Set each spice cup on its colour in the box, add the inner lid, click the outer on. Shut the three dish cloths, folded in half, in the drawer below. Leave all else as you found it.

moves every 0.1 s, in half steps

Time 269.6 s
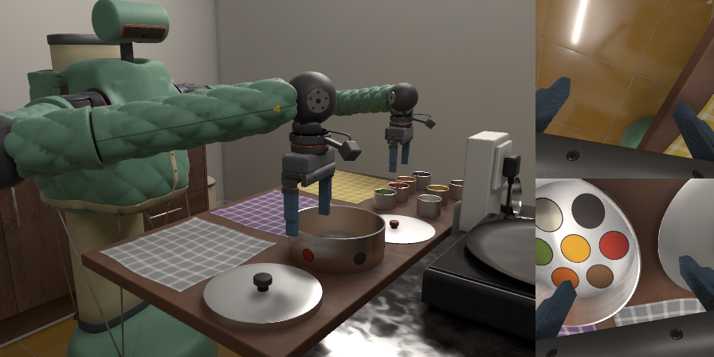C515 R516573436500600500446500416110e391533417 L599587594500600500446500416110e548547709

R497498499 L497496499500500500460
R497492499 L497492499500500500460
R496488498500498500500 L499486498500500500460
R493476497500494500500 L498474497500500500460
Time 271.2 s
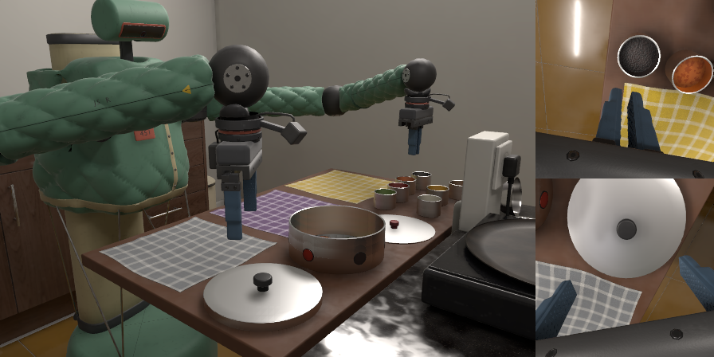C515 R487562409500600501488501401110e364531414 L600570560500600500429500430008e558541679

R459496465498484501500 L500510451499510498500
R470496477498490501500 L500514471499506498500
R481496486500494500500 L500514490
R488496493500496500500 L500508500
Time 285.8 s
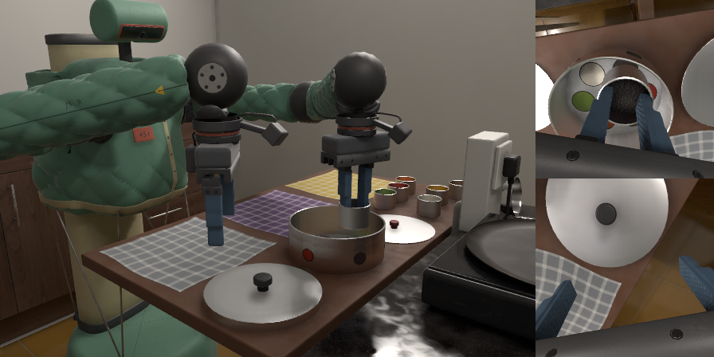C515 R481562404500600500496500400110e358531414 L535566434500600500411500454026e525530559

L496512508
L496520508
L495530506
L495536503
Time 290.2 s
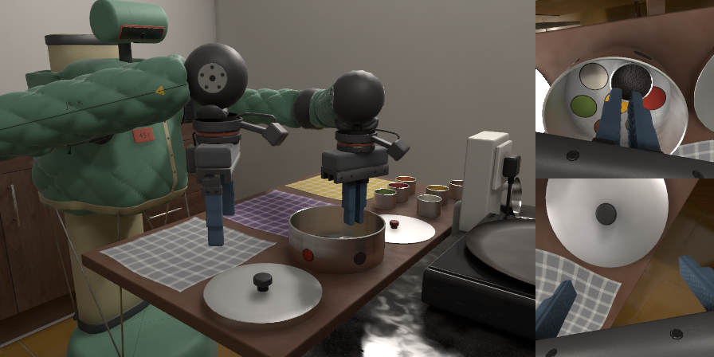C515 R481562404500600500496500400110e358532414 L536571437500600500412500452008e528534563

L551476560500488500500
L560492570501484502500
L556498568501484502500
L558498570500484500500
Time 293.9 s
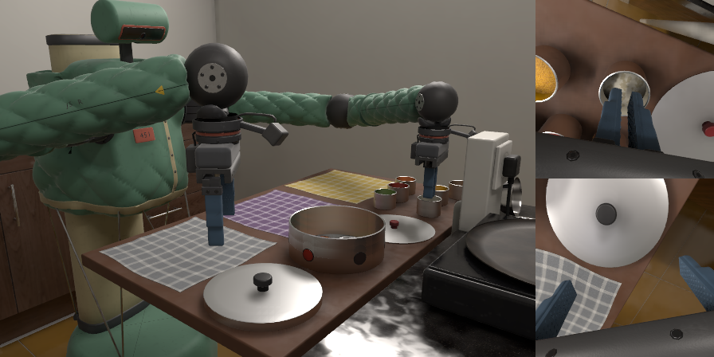C515 R481562404500600500496500400110e357532414 L591583500500600501446501416008e558544621

L499526503e496512491
Le495510486
hold
hold
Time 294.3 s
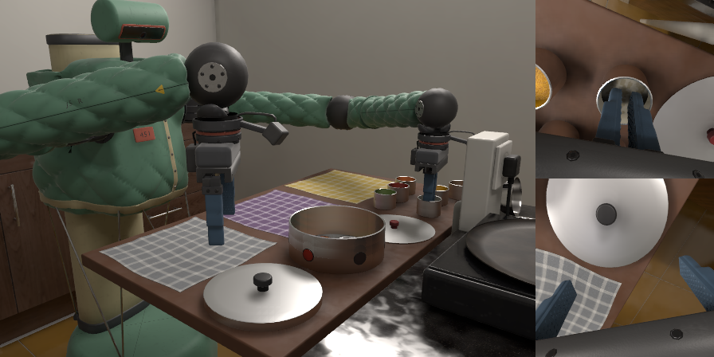C515 R481562404500600500496500400110e357531414 L591585500500600501446500416008e558545621

hold
hold
L499496503499500498524
hold
hold
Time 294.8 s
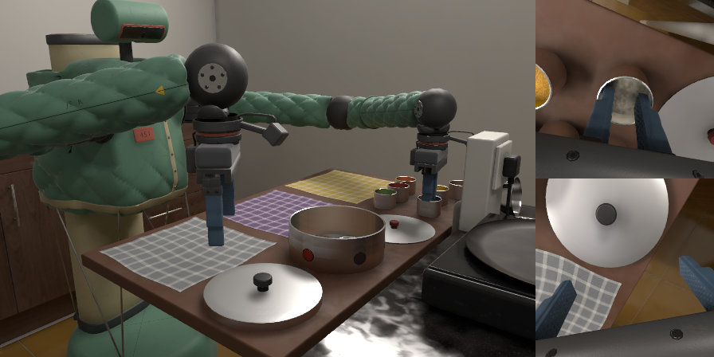C515 R481562404500600500496500400110e357532414 L591585500501600500446501416025e558545622

hold
hold
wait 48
L498490501
L498480501
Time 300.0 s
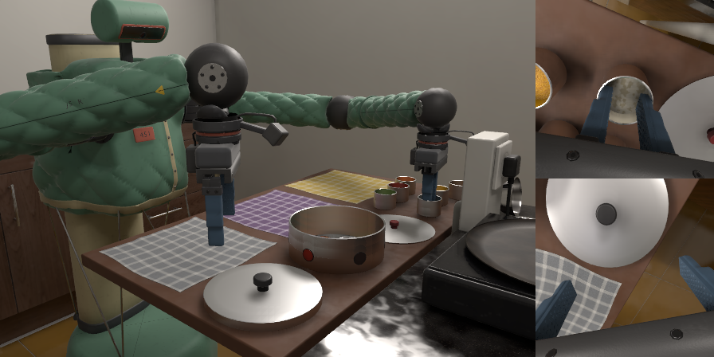C515 R481562404500600500496500400110e357532414 L591585500501600500446501416026e558545622

L499464503
L499450503
L499430503
Re514502500 L496418501e494462473
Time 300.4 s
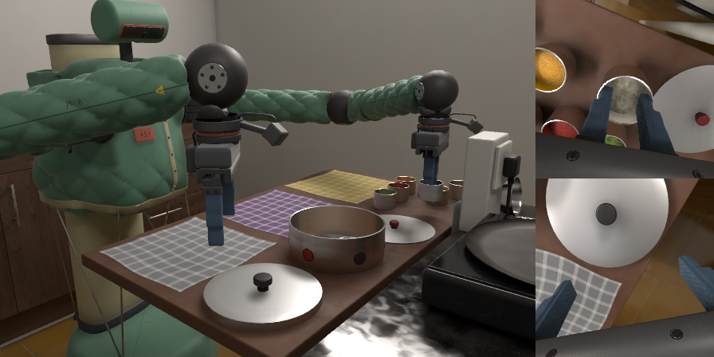C515 R481562404500600500496500400110e357532414 L591573500500600500446500416026e558541621

L487416487500498500500e490462461
L472428470500496500500e485470447
L456454453500494500500e482480435
L448476441498494501500e480490431
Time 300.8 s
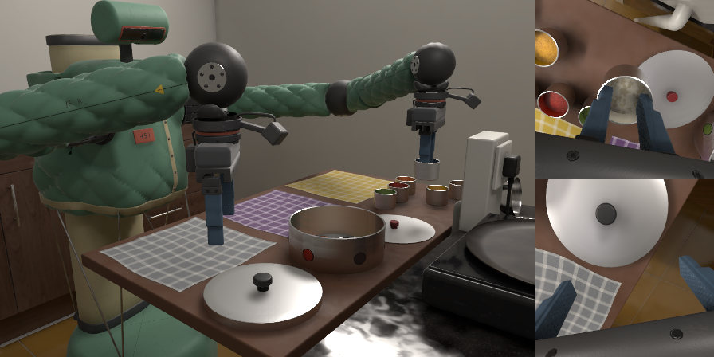C515 R481562404500600500496500400110e357531414 L584561492500600500449500414026e556533614

L444494439498494501500e479500430
Re516510499 L443496438500492500500
L440498437500492500500
L441496436500492500500
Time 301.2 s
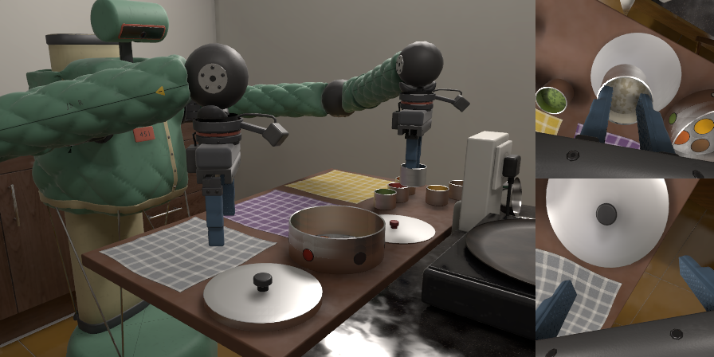C515 R481562404500600500496500400110e358532414 L573561478500600500453500412026e552532602

L441496436500494500500
L439496435498494501500
L443496438498492501500
L444496439500492500500e458496422
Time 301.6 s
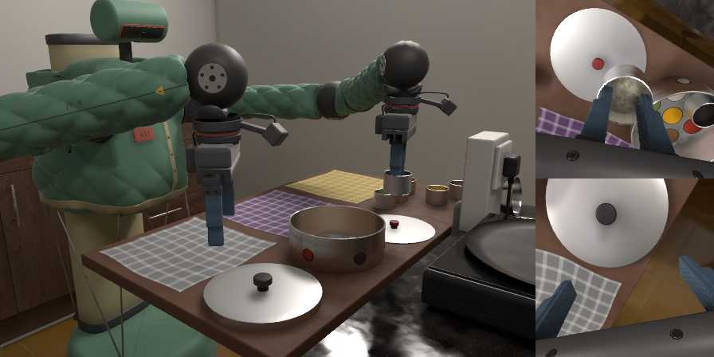C515 R481562404500600500496500400110e358532414 L561561464499600500458500409026e546532589

L441496436499492498500e456492421
L440496434499492498500
L441496436498494501500
L442500440498494501500
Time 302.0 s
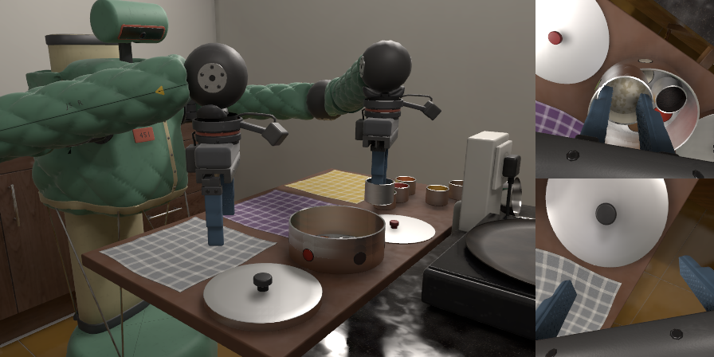C515 R481562404500600500496500400110e358532414 L550561452499600500462500407026e538530576

L458512456500494500500
L472522473
L487524487
L497518499
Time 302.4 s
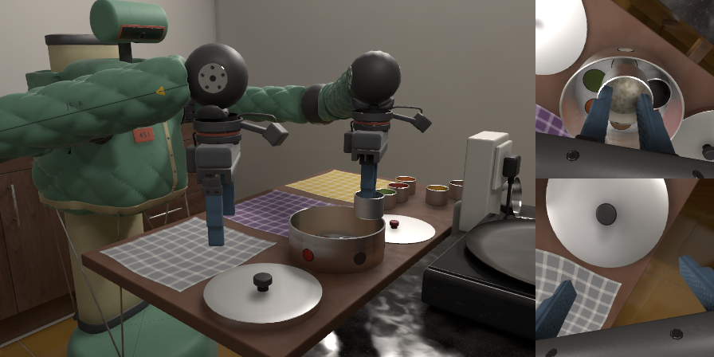C515 R482562404500600500496500400110e358532414 L543565444499600501465500406026e533532569

hold
hold
hold
hold
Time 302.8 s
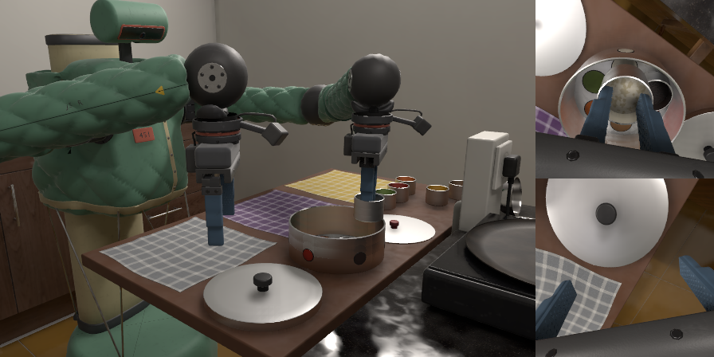C515 R481562404500600500496500400110e358532414 L543566444499600500465500406026e533533569

hold
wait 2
L499496506
hold
hold
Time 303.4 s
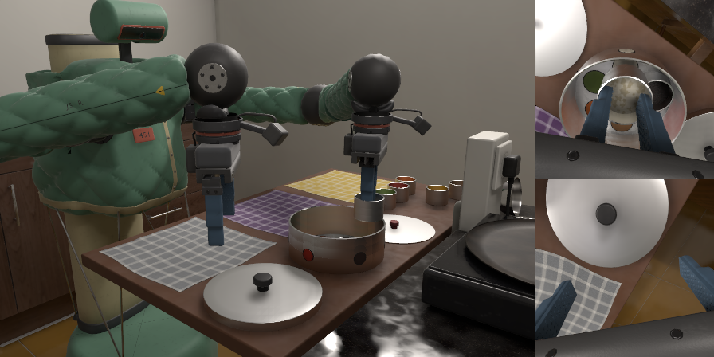C515 R481562404500600500496500400110e358532414 L544567445499600500465500406026e534533570

hold
hold
L499496503
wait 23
L499500503
L499504503499500498500e489506488
L498512504e491506487
L497518502
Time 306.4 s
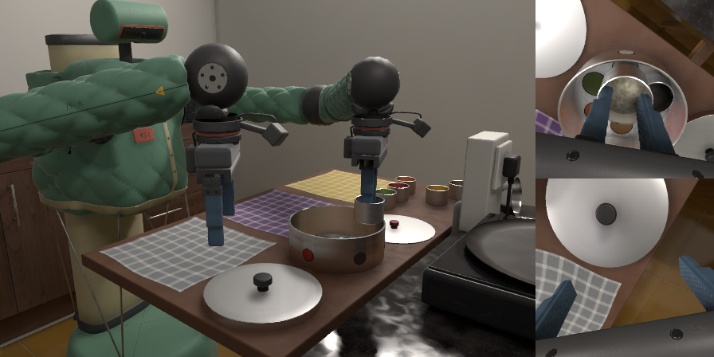C515 R481562404500600500496500400110e358532414 L544568445500600500465500406026e534533570

L497530502
L498536501
L499540503
L499538503
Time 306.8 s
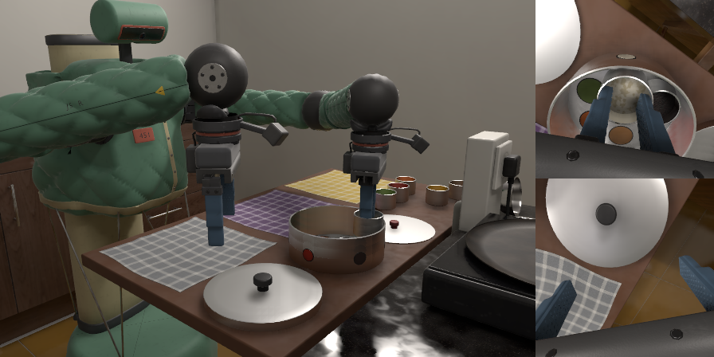C515 R481562404500600500496500400110e358532414 L543575445500600500465500406026e534538570

L498534504
L498524504
L499514503
L499508503
